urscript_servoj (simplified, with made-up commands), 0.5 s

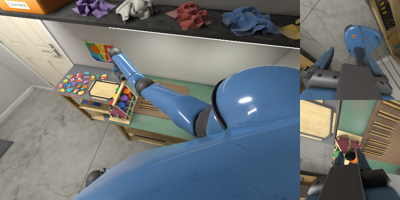R joints -8 56 43 0 -98 22, 715 -126 1106, 0 0 -100, -24 -97 0, 41. L joints 3 -42 122 0 -80 0, 172 220 885, 0 0 -100, 5 -100 0, 94. Torso joints 829. Base. Head -28 58. Camera 91 -32 1741, 47 -25 -85, -47 -88 0
right: servoj([-0.1420, 0.9722, 0.7472, -0.0039, -1.7151, 0.3802])
right: rq_move(145)
left: servoj([0.0471, -0.7317, 2.1305, -0.0007, -1.4003, 0.0021])
left: rq_move(0)
set_torso([0.829])
set_base([0.000, 0.000, 0.0000])
set_head([-0.4872, 1.0116])

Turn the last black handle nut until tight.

right: servoj([-0.1409, 0.9774, 0.7376, -0.0038, -1.7157, -0.7068])
set_base([0.000, 0.000, -0.0001])
set_head([-0.4886, 1.0113])
